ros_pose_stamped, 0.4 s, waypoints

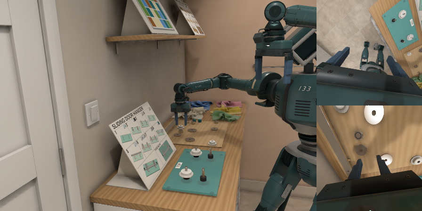R 366 -553 92, 1 2 -100, -75 66 1, 43. L 389 148 434, 0 0 -100, 0 -100 0, 110. Base. Camera 1085 823 570, -38 -90 -23, -92 40 -5
right_pose: {position: {x: 0.3657, y: -0.5533, z: 0.0922}, orientation: {x: -0.410, y: 0.912, z: 0.006, w: 0.006}}
right_gripper: {position: 0.0425}
left_pose: {position: {x: 0.3892, y: 0.1481, z: 0.4341}, orientation: {x: 1.000, y: 0.000, z: 0.000, w: 0.001}}
left_gripper: {position: 0.1100}
base: {forward: 0.0000, left: 0.0000, turn_left: 0.000}

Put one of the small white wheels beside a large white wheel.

right_pose: {position: {x: 0.2950, y: -0.6989, z: 0.0738}, orientation: {x: -0.410, y: 0.912, z: 0.001, w: 0.004}}
left_pose: {position: {x: 0.3892, y: 0.1480, z: 0.4341}, orientation: {x: 1.000, y: 0.000, z: 0.000, w: 0.000}}
base: {forward: -0.0001, left: -0.0001, turn_left: 0.000}
